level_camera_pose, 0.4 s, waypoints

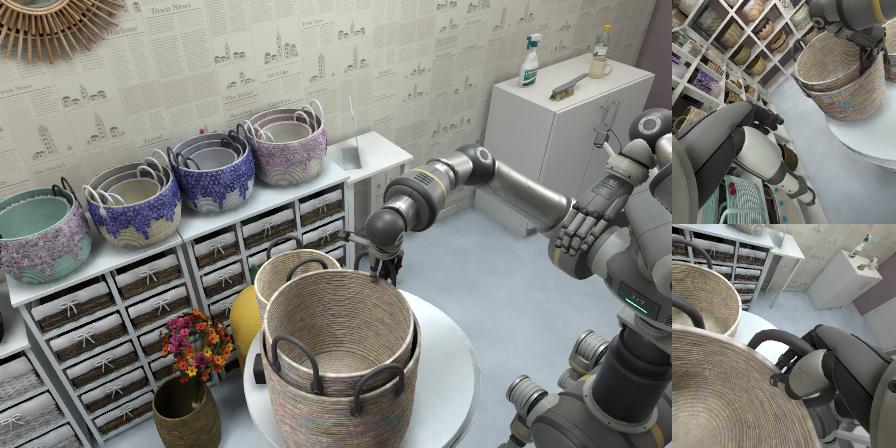R 60 789 825, -18 97 -14, 33 19 92, 1, tips 14 31 103, 17 46 105, 2 43 104, -10 39 101, -23 41 91. L 411 583 702, 0 100 0, 84 0 54, 81, tips 13 10 103, 18 -89 104, 3 -90 105, -11 -90 102, -24 -88 86. Camera 1935, -2 61 79, 100 3 0
R515697456482597486533519592001t500500500i500500500m500500500r500500500l500500500 L603646426500600500584500554081t500500500i500500500m500500500r500500500l500500500

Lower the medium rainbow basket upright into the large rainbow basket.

R515698457481597484533522592000t500525488i498477487m501494497r501495497
